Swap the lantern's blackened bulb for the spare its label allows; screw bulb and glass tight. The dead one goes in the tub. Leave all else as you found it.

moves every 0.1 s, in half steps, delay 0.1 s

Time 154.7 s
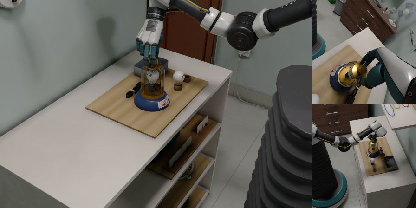C535 R501654531500600500467500405037t515521624i524572625m506573625r490540566l479539559e573617516

Rt500504500i500495500m500495500
Rt500499500i500495500m500495500
R502498498i499500500m500495500
R502498498500508500500t501507499i499497499m500498499
R504498499500530500500t502517496i499493498m500495497r500500497l501501498
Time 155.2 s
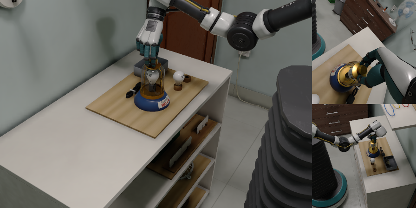C535 R501654531500600500467500406028t515523624i524566626m506566626r490540566l479539559e573617516

R504498499500556500500t502522494i499490497m500493496
R504498499500582500500t502521494i499490497m499492497l501500497
R504498497500602500500t503522493i498488496m499490496r500500497l500500498
R501498496500612502500l500500498
R501498496502612502500r500500497l500500498
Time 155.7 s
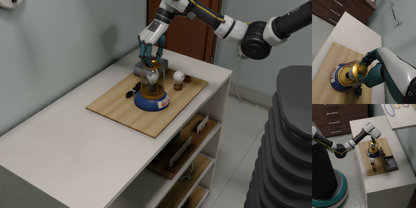C535 R501654531501600500421501439025t514527624i524566625m506566625r491540562l479539557e587627517

R501496496502608500500r500500497l501501498
R500496498500608500500
R500498498500608500500r499501497l500501498
R502498498502608500500
R502496498502608500500
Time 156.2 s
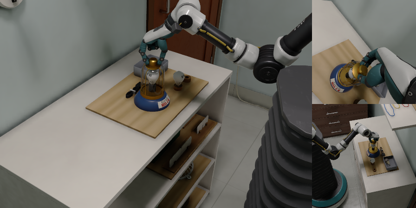C535 R501654531500600499405500532025t514527624i524566625m506566625r491541559l479540554e592639499

R500496498502604498500r500501499l500501498
R499496496502586498500
R499496496502568498500
R502496498502558500500i499489497r500501499
R502496498502556500500
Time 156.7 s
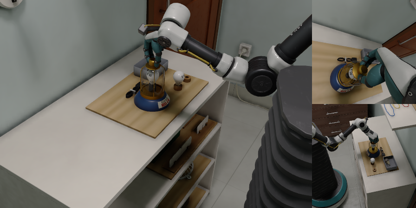C535 R501654531500600500460500591025t514526624i523566625m506566625r490542557l478542551e580637481

R502496498500556498500
R502496498500556498500
R502496498500556500500t507521494
R502496498502552500500
R502496498500532500500
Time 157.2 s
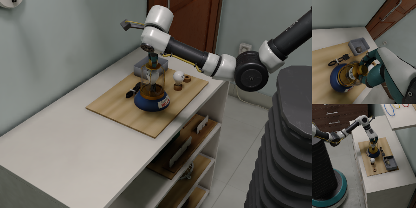C535 R501654531500600500509500600024t511527623i525565625m506566625r490542556l478542551e570631479

R502496498500512500500t510521494
hold
Rt513521494i497490497
Rt509515496i498493498m500493497
Rt503504499i499498499m500498499
Rt500499500i500501500m500501500
Rt500497500i500503500m500503500
R502492498t500495500i500506500m500505500
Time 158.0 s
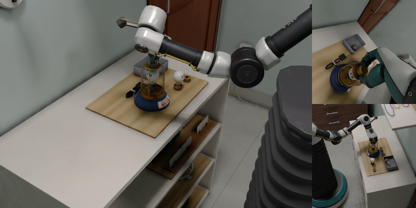C535 R501654531500600500522500597026t509526623i525566625m506567625r490542556l478542551e567629479

R502474498500500500500t504482500i501519500m500518500r500498503l500499501
R504452497500496500500t505472500i499530500m500525501r500498506l501498505
R509430496500480500500t505467500i499531500m500532501r500499505l500498504
R523420494500466500500t503478499m500523500r500500503
R553428488500456500500t502489499m500514499r500500502l501498503
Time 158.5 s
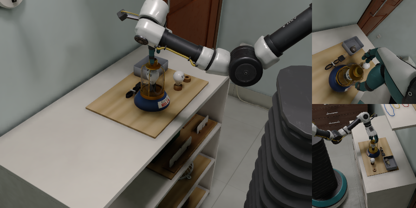C535 R501646531500600500517500599081t513499624i525596626m506593626r490540561l479540555e567628480

R578446484500454500500i499503499r500500502l501499503
R582464483500458500500
R572474485500464500500r500500502
R553482488500472498500r500500502l500500501
R535488492502482498500l500500501
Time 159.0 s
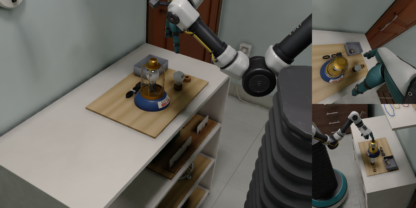C535 R518633528499600500480500598096t515488623i523604625m506606625r490541564l479538558e579637479

R519492494r500500502
R508496497500498500500l500501501
hold
hold
hold
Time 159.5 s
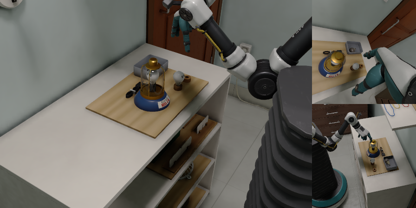C535 R523632527500600500471500596096t515488623i523604625m506606625r490540566l479539559e582639479

hold
hold
hold
hold
hold
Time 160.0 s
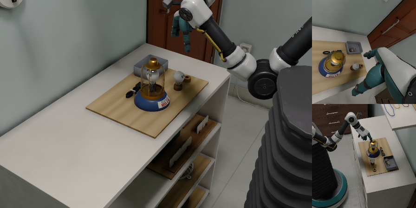C535 R523632527500600500471500596096t515488623i523604625m506606625r490540566l479539559e582639479

hold
hold
hold
hold
hold
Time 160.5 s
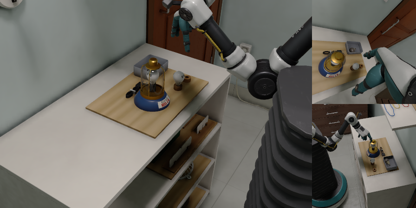C535 R523632527500600500471500596096t515488623i523604625m506606625r490540566l479539559e582639479

done
